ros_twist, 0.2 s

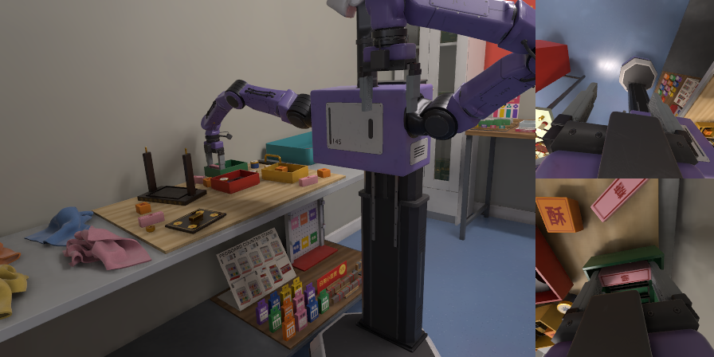R 65 -825 68, 0 0 -100, 0 -100 0, 84. L 350 239 409, 0 0 -100, 0 -100 0, 94. Base. Camera 1107 664 510, -65 -71 -28, -72 69 -8

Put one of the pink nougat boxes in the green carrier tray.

right_twist: {linear: {x: 0.000, y: -0.002, z: -0.044}, angular: {x: 0.00, y: 0.00, z: 0.00}}
right_gripper: {position: 0.074}
left_twist: {linear: {x: 0.000, y: 0.000, z: 0.000}, angular: {x: 0.00, y: 0.00, z: 0.00}}
left_gripper: {position: 0.094}
cmd_vel: {linear: {x: 0.000, y: 0.000}, angular: {z: 0.00}}
